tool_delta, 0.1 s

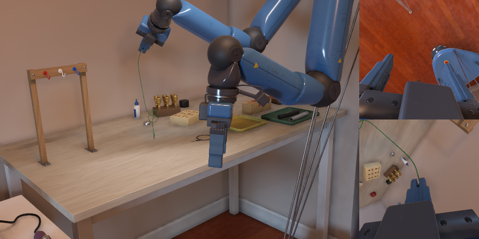R -128 121 1353, -43 59 68, -85 -51 -10, 3. L 70 317 824, -10 99 -6, 18 7 98, 94. Base. Camera 1300, -1 27 96, 100 5 0

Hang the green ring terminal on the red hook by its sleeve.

R502501500500500500497 L501499501500500500500 B525530502
